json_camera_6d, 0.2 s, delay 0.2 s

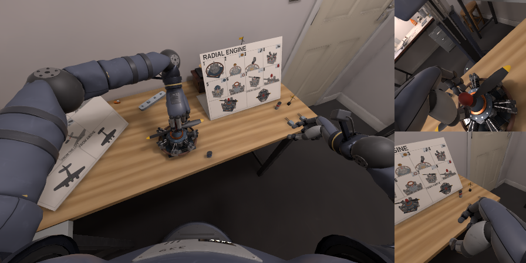R 331 -1 559, -51 17 85, 58 -66 48, 21, tips 15 22 124, 15 72 125, 7 43 74, -10 40 66, -21 39 60. L -83 -29 627, 0 58 82, -23 -79 56, 31, tips 16 -23 124, 25 -70 125, 5 -69 125, -10 -41 57, -22 -41 52. Base. Head 0 54. Camera 626, 0 -58 -81
{"right": {"position": [0.331, -0.001, 0.559], "rotation": [-0.643, -0.729, -0.237, 0.575, -0.663, 0.479], "gripper": 0.021, "thumb": [0.015, 0.022, 0.124], "index": [0.015, 0.072, 0.125], "middle": [0.007, 0.043, 0.074], "ring": [-0.010, 0.040, 0.066], "little": [-0.021, 0.039, 0.060]}, "left": {"position": [-0.083, -0.029, 0.627], "rotation": [-0.974, 0.185, -0.133, -0.227, -0.794, 0.564], "gripper": 0.031, "thumb": [0.016, -0.023, 0.124], "index": [0.025, -0.070, 0.125], "middle": [0.005, -0.069, 0.125], "ring": [-0.010, -0.041, 0.057], "little": [-0.022, -0.041, 0.052]}, "base": [0.000, 0.000, 0.000], "head": [0.000, 0.950]}

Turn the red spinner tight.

{"right": {"position": [0.330, -0.001, 0.559], "rotation": [-0.644, -0.728, -0.236, 0.576, -0.663, 0.478], "gripper": 0.021, "thumb": [0.016, 0.021, 0.124], "index": [0.015, 0.072, 0.125], "middle": [0.007, 0.044, 0.074], "ring": [-0.010, 0.040, 0.065], "little": [-0.021, 0.039, 0.059]}, "left": {"position": [-0.085, -0.028, 0.627], "rotation": [-0.419, 0.742, -0.523, -0.908, -0.343, 0.241], "gripper": 0.034, "thumb": [0.016, -0.022, 0.123], "index": [0.024, -0.071, 0.126], "middle": [0.006, -0.071, 0.125], "ring": [-0.010, -0.040, 0.063], "little": [-0.022, -0.040, 0.058]}, "base": [0.000, 0.000, 0.000], "head": [0.002, 0.951]}
